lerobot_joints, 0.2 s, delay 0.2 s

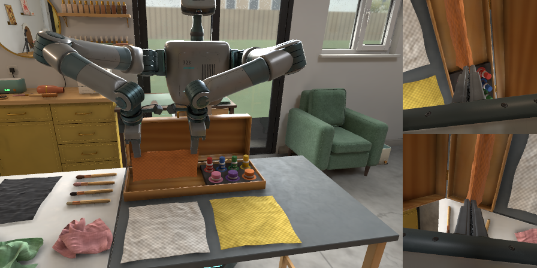R joints 107 46 -122 110 -64 82 -36, 463 -278 183, -41 0 -91, 91 1 -41, 2. L joints 99 5 -109 92 -56 75 -13, 461 -69 183, -41 0 -91, -91 -1 41, 2. Torso joints 749. Base. Camera 1376 -188 600, -92 15 -36, 15 99 1
{"right_j1.pos": 107.5, "right_j2.pos": 46.2, "right_j3.pos": -121.7, "right_j4.pos": 110.0, "right_j5.pos": -63.9, "right_j6.pos": 81.9, "right_j7.pos": -36.4, "right_grip.pos": 2, "left_j1.pos": 99.4, "left_j2.pos": 5.3, "left_j3.pos": -109.5, "left_j4.pos": 92.1, "left_j5.pos": -55.8, "left_j6.pos": 75.4, "left_j7.pos": -13.0, "left_grip.pos": 2, "t1.pos": 749.2, "forward.pos": 0.0, "left.pos": 0.0, "turn_left.pos": 0.0}

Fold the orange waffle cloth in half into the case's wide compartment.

{"right_j1.pos": 105.2, "right_j2.pos": 49.2, "right_j3.pos": -123.2, "right_j4.pos": 117.3, "right_j5.pos": -63.0, "right_j6.pos": 81.9, "right_j7.pos": -32.8, "right_grip.pos": 0, "left_j1.pos": 96.4, "left_j2.pos": 5.2, "left_j3.pos": -109.5, "left_j4.pos": 99.1, "left_j5.pos": -54.0, "left_j6.pos": 71.9, "left_j7.pos": -7.9, "left_grip.pos": 0, "t1.pos": 752.0, "forward.pos": 0.0, "left.pos": -0.1, "turn_left.pos": 0.0}
